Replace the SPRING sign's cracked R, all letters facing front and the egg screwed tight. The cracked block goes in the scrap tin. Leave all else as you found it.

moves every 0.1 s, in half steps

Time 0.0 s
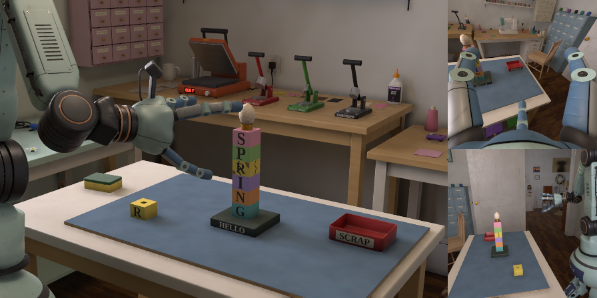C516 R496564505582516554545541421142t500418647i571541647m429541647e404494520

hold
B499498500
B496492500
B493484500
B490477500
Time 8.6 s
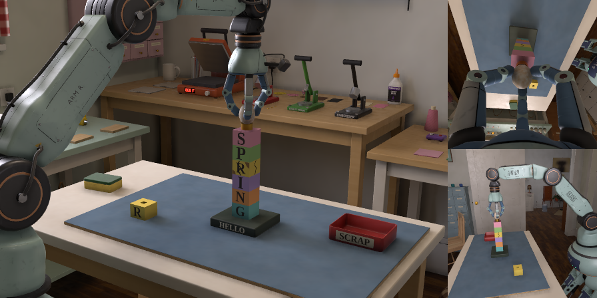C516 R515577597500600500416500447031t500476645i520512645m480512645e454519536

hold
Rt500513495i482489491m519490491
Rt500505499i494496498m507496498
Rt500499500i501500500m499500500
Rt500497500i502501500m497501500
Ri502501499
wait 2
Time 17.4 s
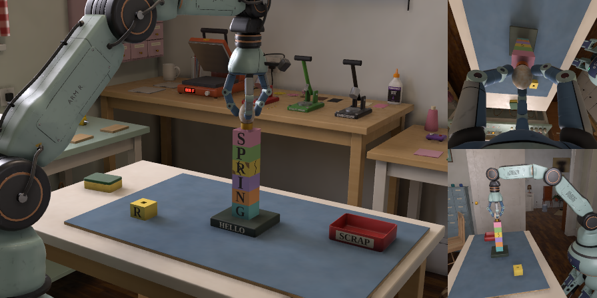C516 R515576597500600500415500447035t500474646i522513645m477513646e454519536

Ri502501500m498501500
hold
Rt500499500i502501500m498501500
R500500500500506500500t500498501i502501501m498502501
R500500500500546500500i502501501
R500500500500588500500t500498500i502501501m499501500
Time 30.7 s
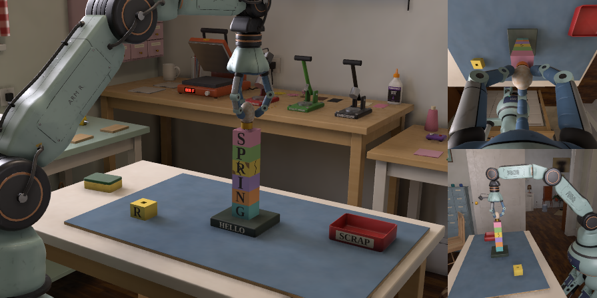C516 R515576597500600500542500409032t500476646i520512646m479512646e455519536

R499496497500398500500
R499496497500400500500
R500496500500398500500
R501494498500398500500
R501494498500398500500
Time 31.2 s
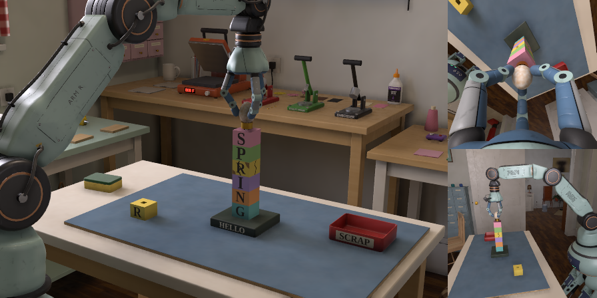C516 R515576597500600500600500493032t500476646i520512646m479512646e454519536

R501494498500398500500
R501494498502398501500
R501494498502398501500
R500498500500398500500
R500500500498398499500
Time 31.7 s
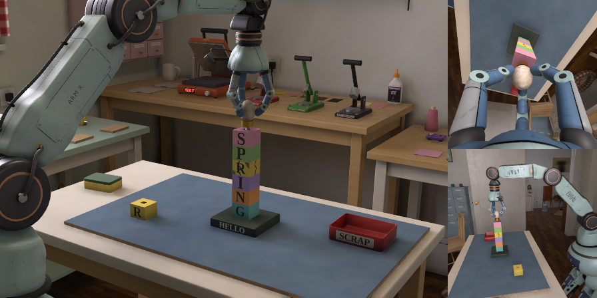C516 R516575597500600500562500578031t500476646i520512646m479512646e455519536

R500500500500398500500
R500500500500398500500
R500500500500398500500
R500498500500422500500
R500498500500462500500
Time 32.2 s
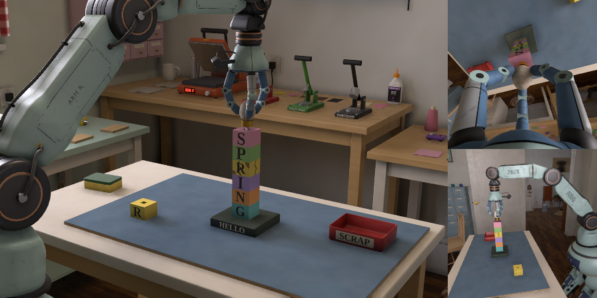C516 R515575597500600500484500599031t500476646i520512646m479512646e455519536

hold
Rt500518492i478487488m522486488
Rt500515494i483490492m518489491
R500492500
R500478500i482490491
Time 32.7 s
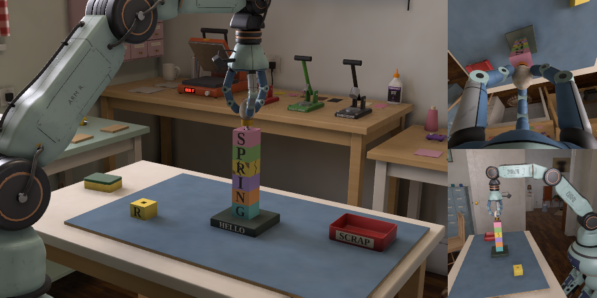C516 R515574597500600500482500598032t500476646i520512646m479512646e455519536

R495472492500504500500
R489476481500512500500
R480490468500522500500t500517492i480488489m521488489
R470510457500532500500t500519491i477487487m523486487
R466526452500536500500t500521490i475485485m526485485
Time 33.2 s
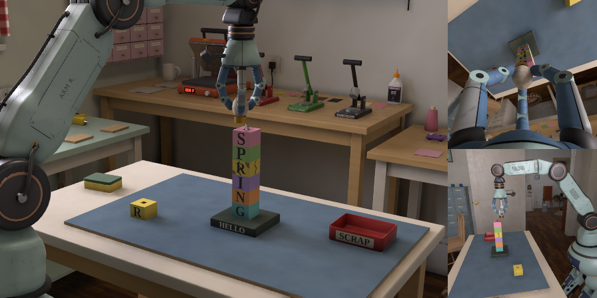C516 R510572590500600500502500600032t500476646i520512646m479512646e449513530

R468534453500536500500
R472538458500536500500
R474544462497536501500
R478550467497536501500
R483556475500536500500
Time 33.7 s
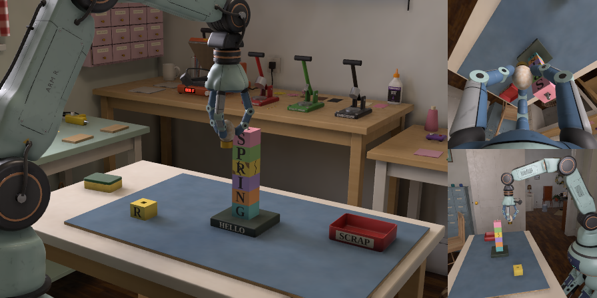C516 R503585579500600500536500593031t500476646i520512646m480512646e441505522

R483558478500536500500
R485560479500536500500
R485560479500536500500
R485562479500536500500
R485562479500536500500
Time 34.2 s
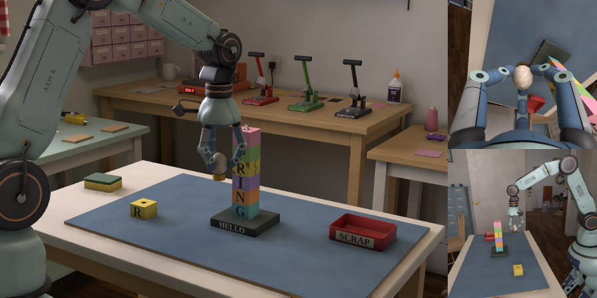C516 R499602573500600500566500575031t500476646i520512646m480512646e440504520

R485562479500536500500
R485560479500536500500
R485562479500536500500
R487566480500534500500
R489576481500532500500
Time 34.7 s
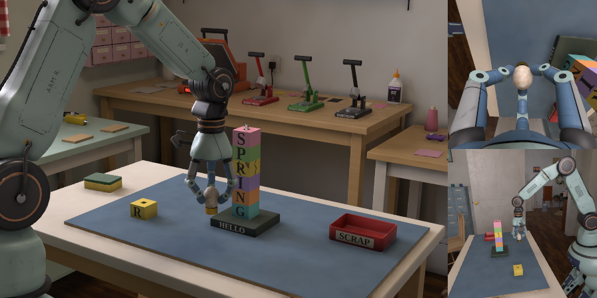C516 R495621568500600500587500549031t500476646i520512646m480512646e442505522

R490582486500524500500
R494578494
R498564499500502500500m525484485
R500540500
R500520500
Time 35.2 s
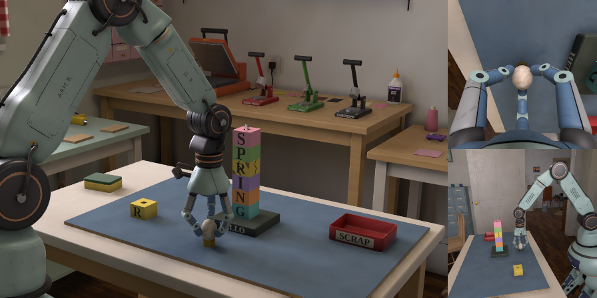C516 R494637566500600500591500542031t500476646i520512646m479512646e449511528

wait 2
R500502500
hold
Rt500511496i487493494m513492494
Rt500499500i499500500m501500500
Rt500498500i502501500m498501500
Rt500496500i503502500m497502500
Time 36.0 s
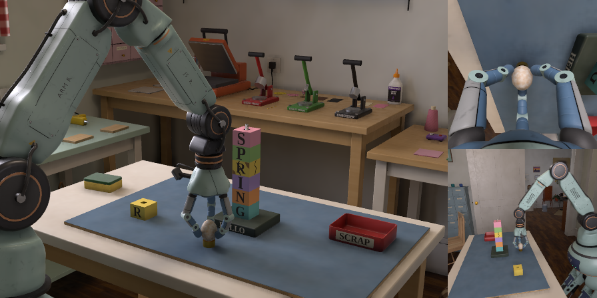C516 R494638566500600500591500542035t500474646i521513646m478513646e449511528

Rt500492500i508504500m493504500
Rt500492500m493504500
Rt500495500m495503500
R500500500
R500480500
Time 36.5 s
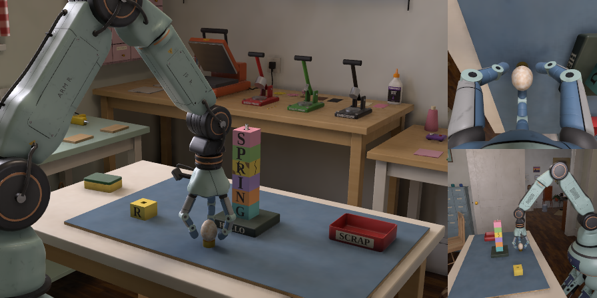C516 R494638566500600500591500542051t500466646i529516646m471517646e449512528

R500446500
R502422501506504499500
R506414502513514499500
R509424501520520498500
R513438501524524499500
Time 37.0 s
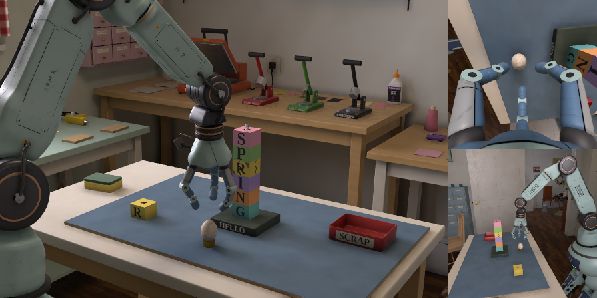C516 R495619567502600509594495534052t500466646i529517646m470517646e440503519

R513452501527526498500
R512456503527526498500
R513458506527526498500
R515460507527526498500
R515460510528528497500
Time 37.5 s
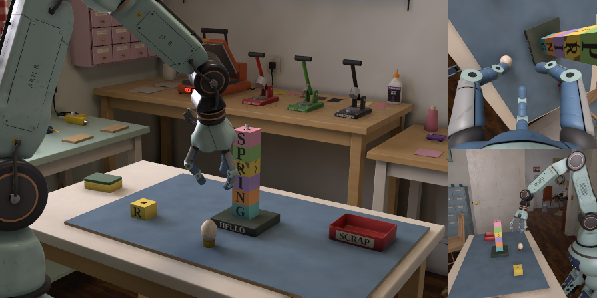C516 R499606569509594533599488507052t500466646i529517646m470517646e433499510

R515460510527528498500
R517462514527526498500
R520464517528526497500
R519468519527526496500
R520468520527526498500
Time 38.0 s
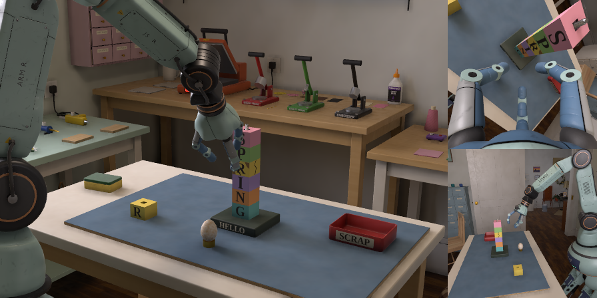C516 R504596573521583551597487481052t500466646i529517646m470517646e427496505

R522468521527526498500
R523468524528526497500
R520468525528526497500
R520466525528526497500
R519468522525526497500
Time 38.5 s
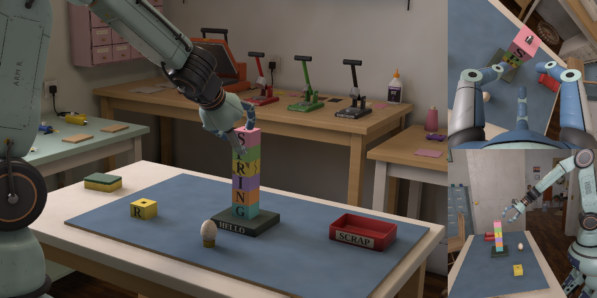C516 R511586580539565565588495452052t500466646i529517646m470517646e424496504

R517474518523522498500
R511482512515514498500
R506492506507506500500
hold
hold
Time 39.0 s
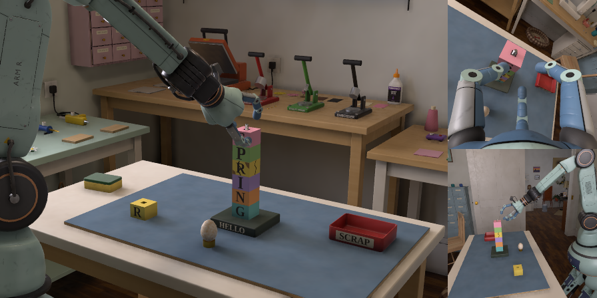C516 R514582583547557567582500443052t500466646i529517646m470517646e424496504

hold
Rt500481501i494497502m506497502
Rt500480501
Rt500480501
Rt500484499i493496500m508496500
Ri492495499m508495499
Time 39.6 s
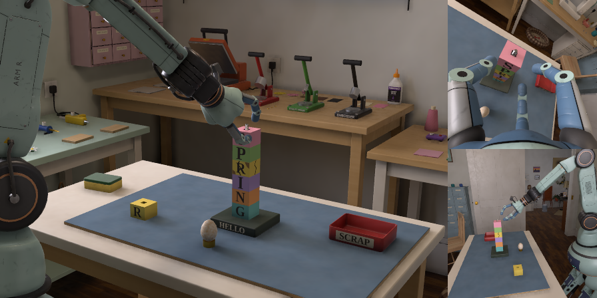C516 R514582583547557567582500443058t500442648i523513648m477514648e424496504

Rt500494499i492495499m509495499
Ri493496499m507496499
hold
hold
hold
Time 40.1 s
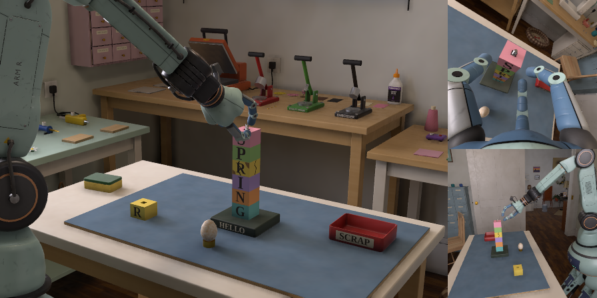C516 R514582583547557567582500443047t500437647i513508647m486508647e424496504

R510512514t500498500
R519524529
R524528537
R523526534
R516522527
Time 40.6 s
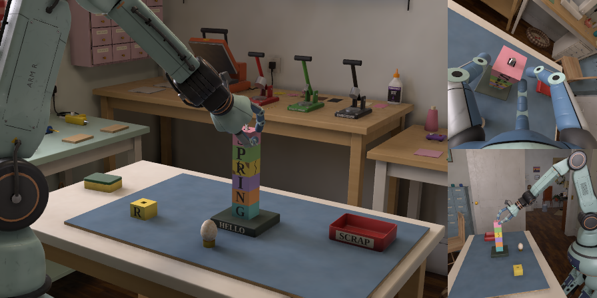C516 R518587590547558567582500443048t500435647i513508647m487508647e432498510

R509514520
R502508511
hold
hold
Rt500510501i497498500m502498500
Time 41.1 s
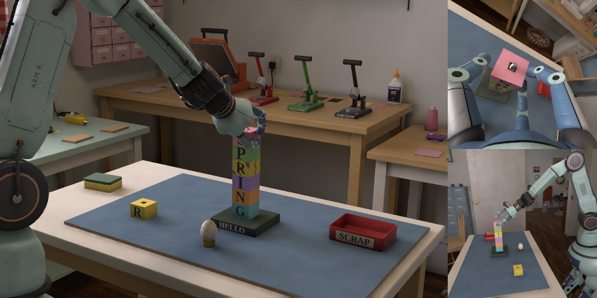C516 R519589593547557567582500443048t500435647i513508647m487508647e434500512

hold
Rt500510501m503498500
Rt500510500i497498500
Rt500510500m503499500
Rt500510500
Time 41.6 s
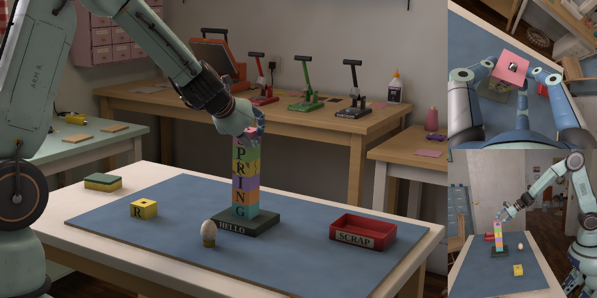C516 R519589593547557567582500443037t500447648i510507648m489508648e434500512

Rt500511499i498497500m502497500
Rt500511499i498495500m501496500
R503500499t500511499i498494499m501494499
Rt500511499i497492497m503493498
Ri497492497m503492497
hold
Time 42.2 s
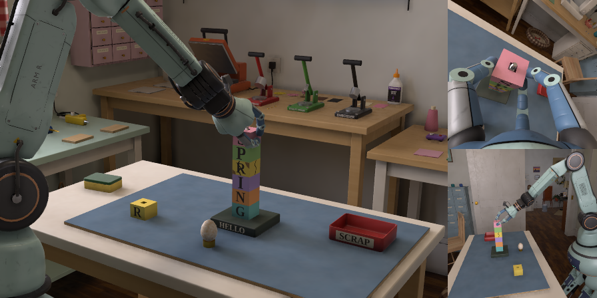C516 R520589593547557567582500443035t500447648i510506649m490507648e434500512

R500496500
R500470500
R502444501
R501436498
R503440499
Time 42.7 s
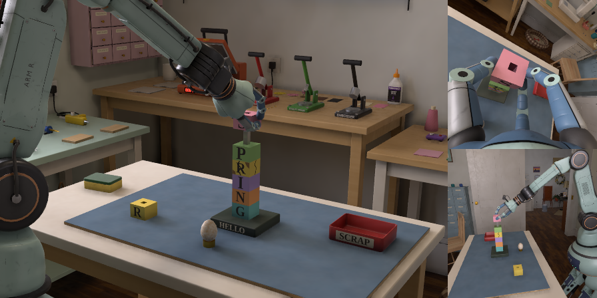C516 R520578593547557567582500443035t500447648i510506648m490506648e430498509

R502464501
R500488500
hold
hold
R526498486
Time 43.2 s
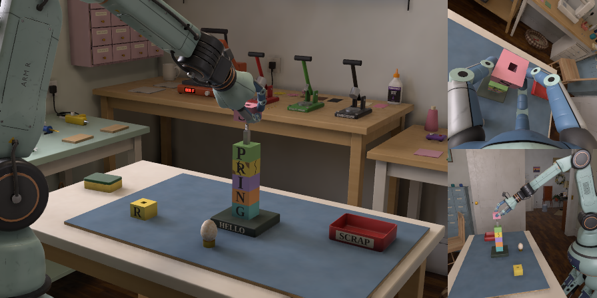C516 R520575593547558567582500443035t500447648i510506648m490506648e428497507

R554498471
R572514461501498498500
R575534460
R562558466
R547578475500500500500
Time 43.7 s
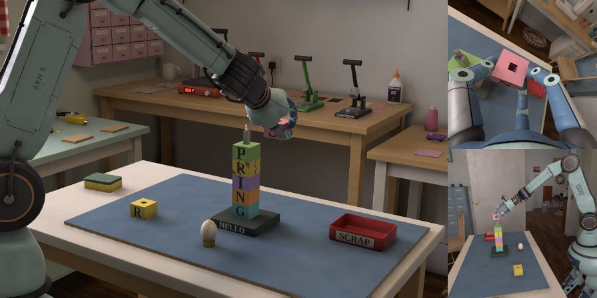C516 R538584583546557568583500444035t500447648i510506648m490506648e440501511

R533590481
R527594484
R526596486500498500500
R526596486
R526596486
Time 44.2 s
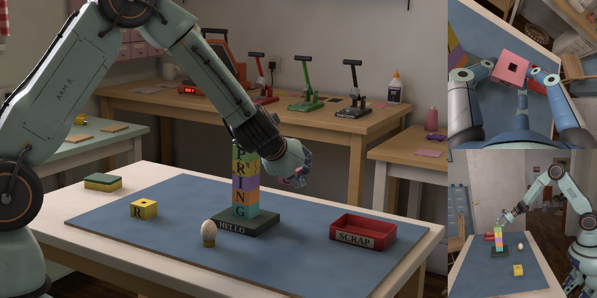C516 R546610578546557568583500445035t500447648i510506648m490506648e458511516

R523594486
R520596487
R515594491
R509586494
R502570497
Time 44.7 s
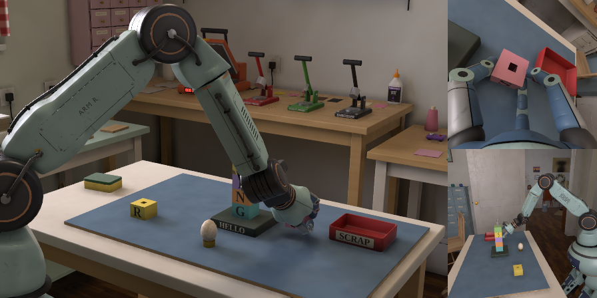C516 R550634576546557568583500444035t500447648i510506648m490506648e474526520

R498548499
R497530501
R499512502
hold
Ri498494498
R500504500
Rt500491499i502501500m498501500
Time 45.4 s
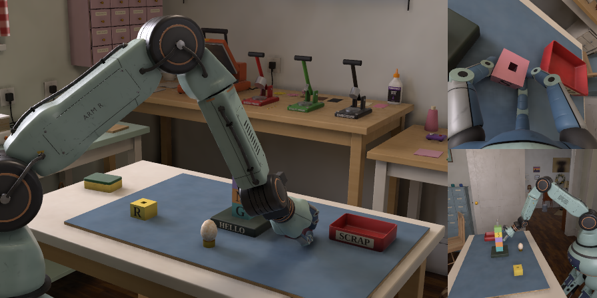C516 R550641576546557569583500444035t500447648i510506649m491507648e478531522

hold
Rt500491499i503501500m497501500
Rt500493499i502501500m497501500
Rt500496500i500501500m497502501
Ri499500500m496502502
Rm497501502
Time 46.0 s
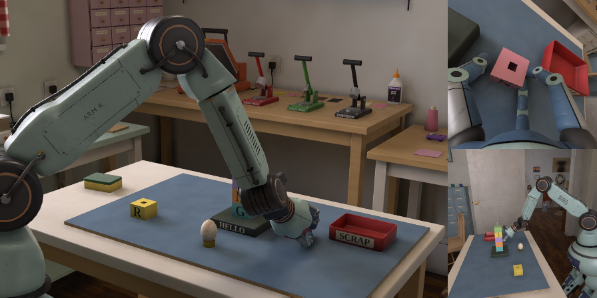C516 R550641576546557568583500444046t500435647i512507648m489508648e478531522

Rt500499500
Rm498500501
Rt500498500
hold
Rm498500500
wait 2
R501492498
R505482496
R502464494
